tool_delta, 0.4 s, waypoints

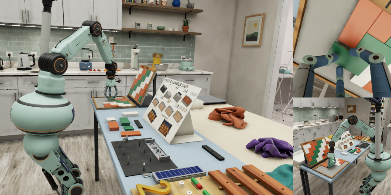R -285 381 1769, -4 99 14, 31 15 -94, 35, tips 0 -18 142, 29 10 146, -27 9 146. Base. Camera 1232, 1 21 98, 100 -3 0

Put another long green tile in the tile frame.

R500501502500500499485t500500500i483497495m517497494
